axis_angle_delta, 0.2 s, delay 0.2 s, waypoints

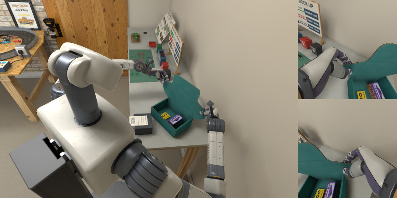R 631 -176 201, 28 71 -65, 93 -37 -1, 13, tips 15 32 124, 24 58 126, 6 61 125, -10 41 66, -22 39 60. L 685 147 202, 3 -76 -64, -100 -5 0, 12, tips 16 -32 124, 24 -59 126, 6 -60 126, -10 -40 66, -21 -39 60. Base. Camera -76 -330 915, 55 44 -71, 67 -74 5

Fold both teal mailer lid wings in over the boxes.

right position: 0.0 0.1 -0.1; rotation: 0.27 -0.94 -0.21 0.7; gripper: 0.0; thumb: 0.0 0.6 0.0; index: 0.0 -0.7 0.0; middle: 0.0 -0.8 0.0; ring: 0.0 -0.1 -0.1; little: 0.0 0.0 -0.1
left position: 0.0 -0.2 -0.1; rotation: -0.33 -0.74 -0.59 0.9; gripper: 0.0; thumb: 0.0 -0.6 0.0; index: 0.0 0.9 0.0; middle: 0.0 0.9 -0.1; ring: 0.0 0.0 0.1; little: 0.0 0.0 0.0
base: 0.0 0.0 -0.1
